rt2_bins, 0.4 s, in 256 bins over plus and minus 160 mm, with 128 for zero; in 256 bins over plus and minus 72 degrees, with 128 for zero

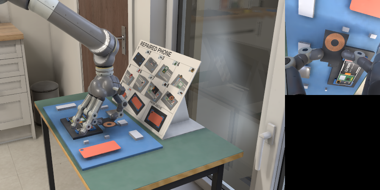R 712 -69 47, -2 -5 -100, -96 -27 3, 39, tips 0 -32 158, 30 114 166, 0 31 160, -30 115 165. Base. Camera 408 -1069 553, 38 85 -36, 91 -40 0

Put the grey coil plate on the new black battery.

0 81 174 126 126 127 126 195 128 128 128 128 128 128 128 128 128 128 128 128 128 128 128
